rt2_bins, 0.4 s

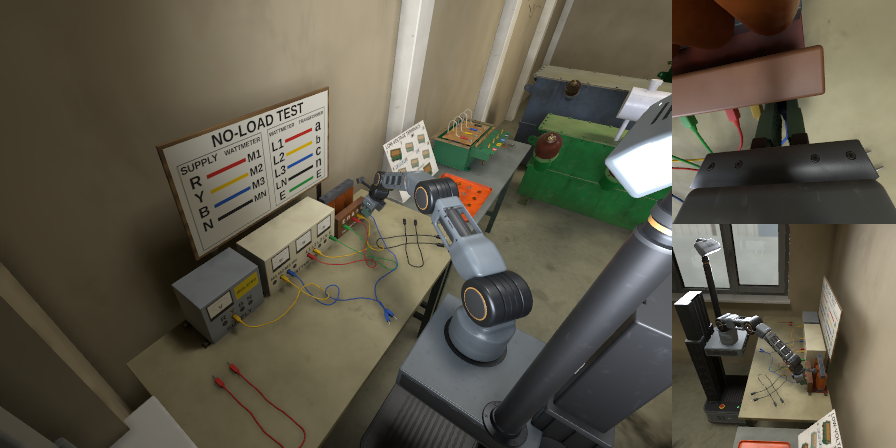R 626 -353 62, 36 0 -93, -1 -100 0, 11. Base. Camera 66 616 872, 47 -63 -62, -79 -61 2

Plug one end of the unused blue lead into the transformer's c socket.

0 120 127 129 128 128 128 196 128 128 128
